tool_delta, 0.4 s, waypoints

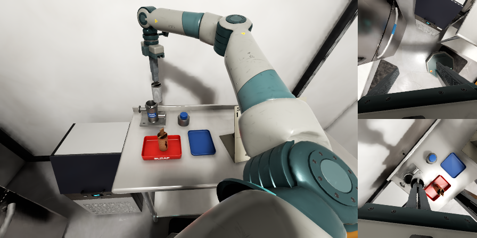R -118 338 679, 0 100 -1, 62 -1 -79, 5. L -473 340 -68, -5 100 3, 79 2 62, 128. Base. Head -40 44. Camera 1594, 1 68 74, 100 -2 0

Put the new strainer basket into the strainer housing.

R478451511502500518495 L500500499500500500500 B500500500
